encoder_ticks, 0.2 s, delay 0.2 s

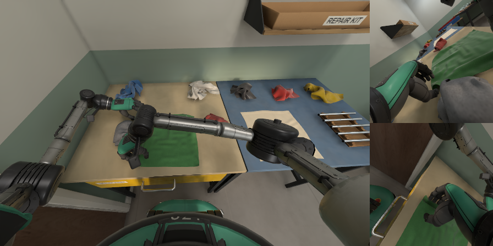R joints 63 6 -81 99 59 -71 -4, 313 177 843, 1 -15 -99, -2 99 -15, 39, tips 15 20 124, 21 74 125, 4 74 125, -13 75 122, -28 77 109. L joints 37 32 -14 64 96 -85 -85, 535 229 818, 6 -41 -91, -16 89 -42, 31, tips 15 -24 124, 21 -70 125, 4 -70 125, -13 -71 122, -28 -73 109. Torso joints 254. Base. Head 0 46. Camera 129 0 1299, 61 0 -79, 0 -100 0
2768,2116,1125,3174,2723,1244,2004,39,15,20,124,21,74,125,4,74,125,-13,75,122,-28,77,109,2468,2417,1886,2772,3145,1085,1079,31,15,-24,124,21,-70,125,4,-70,125,-13,-71,122,-28,-73,109,254,0,0,2048,2048,2571

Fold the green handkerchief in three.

2756,2223,1176,3282,2679,1243,2127,41,15,20,124,21,75,125,4,76,125,-13,76,122,-28,77,109,2456,2465,1857,2904,3092,1149,1234,39,15,-19,124,21,-74,125,4,-73,125,-13,-73,122,-28,-77,109,255,0,0,2048,2048,2572
